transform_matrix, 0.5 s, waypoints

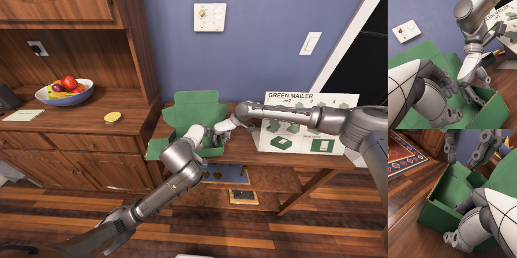R 665 -91 825, 0 1 -100, -6 100 1, 6, tips 16 37 134, 24 58 134, 6 61 133, -11 63 131. L 595 -12 919, 49 -25 -83, -80 24 -55, 29, tips 15 -28 134, 25 -73 135, 7 -73 135, -12 -73 131. Base. Camera 165 6 1365, 74 5 -67, 7 -100 0
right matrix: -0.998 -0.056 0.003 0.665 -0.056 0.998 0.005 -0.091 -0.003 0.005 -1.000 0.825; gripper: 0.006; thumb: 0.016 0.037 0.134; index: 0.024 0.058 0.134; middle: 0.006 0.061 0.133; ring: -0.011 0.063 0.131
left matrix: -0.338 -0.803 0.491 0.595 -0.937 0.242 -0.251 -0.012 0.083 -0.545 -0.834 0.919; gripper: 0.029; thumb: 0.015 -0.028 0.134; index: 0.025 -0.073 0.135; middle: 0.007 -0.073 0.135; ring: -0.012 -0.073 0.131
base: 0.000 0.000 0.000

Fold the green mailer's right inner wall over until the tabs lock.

right matrix: -0.999 -0.054 -0.001 0.664 -0.054 0.999 0.001 -0.093 0.001 0.001 -1.000 0.821; gripper: 0.000; thumb: 0.017 0.044 0.132; index: 0.023 0.053 0.132; middle: 0.006 0.059 0.132; ring: -0.011 0.062 0.130
left matrix: -0.118 -0.867 0.484 0.589 -0.949 -0.045 -0.312 -0.065 0.292 -0.497 -0.817 0.904; gripper: 0.030; index: 0.025 -0.073 0.136; ring: -0.012 -0.074 0.131
